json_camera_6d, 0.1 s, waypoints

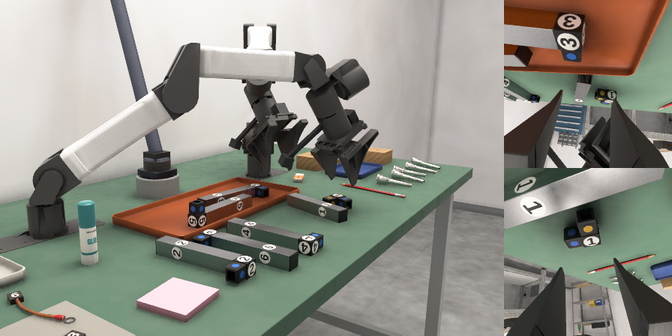R 191 21 1007, 47 75 46, -53 -18 83, 63. L 58 -1 1068, 38 87 -30, 79 -13 60, 63. Camera 1103, 1 -98 -22
{"right": {"position": [0.191, 0.021, 1.007], "rotation": [-0.709, 0.632, -0.313, -0.529, -0.184, 0.828], "gripper": 0.063}, "left": {"position": [0.058, -0.001, 1.068], "rotation": [-0.488, 0.466, 0.738, 0.787, -0.130, 0.603], "gripper": 0.063}}

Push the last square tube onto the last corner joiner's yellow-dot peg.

{"right": {"position": [0.195, 0.025, 1.008], "rotation": [-0.709, 0.632, -0.313, -0.529, -0.184, 0.828], "gripper": 0.063}, "left": {"position": [0.058, -0.001, 1.069], "rotation": [-0.489, 0.462, 0.740, 0.786, -0.135, 0.603], "gripper": 0.063}}
